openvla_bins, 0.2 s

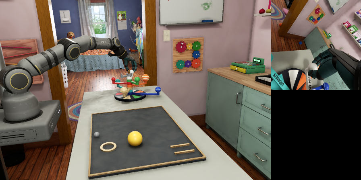R -27 -122 1339, 14 95 29, 77 -29 57, 21, tips 12 22 104, 17 55 106, 3 55 105. Base. Camera 421, -5 -96 -29

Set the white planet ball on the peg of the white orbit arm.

128 128 128 128 128 128 20 127 124 130 128 131 129 128 129 128 128 128 128
